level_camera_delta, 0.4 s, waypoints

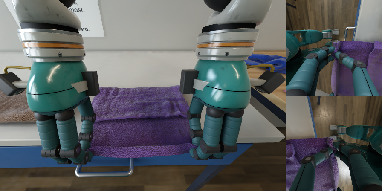R 100 195 98, 1 95 -32, 1 -32 -95, 0, tips 0 -11 144, 12 3 147, -12 4 146. L -104 194 93, 0 95 -32, 1 32 95, 0, tips 0 9 145, 12 -5 147, -12 -5 147. Base. Head 0 39. Camera 1055, 0 63 78, 100 0 0

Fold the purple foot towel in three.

R500499501502500500500t500522488i500480489m500482490 L500500500502499500500t500476487i500521489m500519489 B501500500 E499500
